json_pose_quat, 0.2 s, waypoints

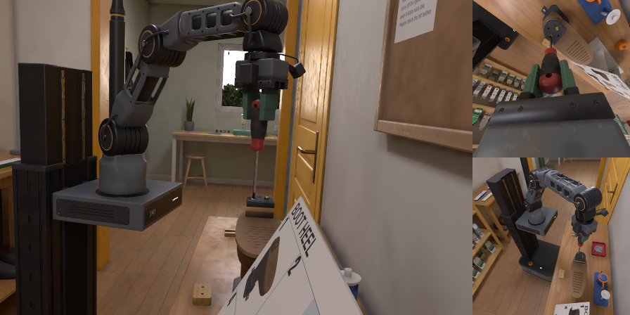R 511 -277 370, 1 -1 -100, 87 -50 1, 31. Base. Camera 637 -1035 390, -21 97 -14, 97 22 5
{"arm": {"position": [0.511, -0.277, 0.370], "rotation": [0.006, 0.866, 0.501, 0.002], "gripper": 0.031}, "base": [0.000, 0.000, 0.000]}

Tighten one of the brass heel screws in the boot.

{"arm": {"position": [0.511, -0.279, 0.367], "rotation": [0.002, 0.957, 0.289, 0.001], "gripper": 0.021}}
